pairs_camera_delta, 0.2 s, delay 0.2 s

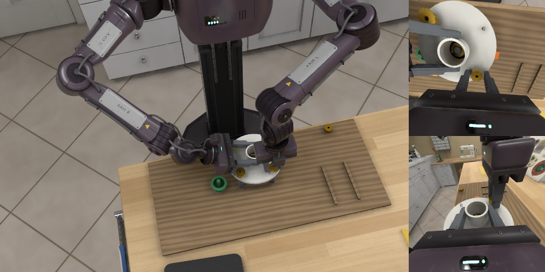R 144 52 1432, 96 2 29, 15 83 -53, 50. L 200 87 1413, 8 53 85, 98 -20 3, 33. Base. Camera 1366, -8 -52 -85

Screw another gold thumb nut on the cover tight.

R: position x=+0 y=+0 z=+0 rotation rx=-0.1 ry=+0.1 rz=+0.1 grip=-10 | L: position x=+0 y=+1 z=+0 rotation rx=+0.1 ry=+0.2 rz=+0.2 grip=-33 | base forward=+0 left=+0 turn_left=+0.0
